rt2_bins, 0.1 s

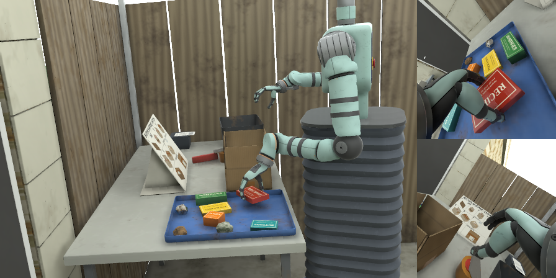R 388 -289 288, 34 47 -82, 77 36 53, 52, tips 13 7 104, 18 71 105, 3 72 105. L 307 251 54, 0 -1 -100, -65 -76 0, 70, tips 13 1 104, 17 -81 105, 3 -81 105. Base. Camera -116 1678 660, 36 -90 -25, -93 -35 -8

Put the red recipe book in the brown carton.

0 128 128 128 128 128 128 93 128 128 128 128 128 128 128 128 128 129 126 136 121 124 115 82 128 128 128 128 128 128 128 128 128 128 128 128
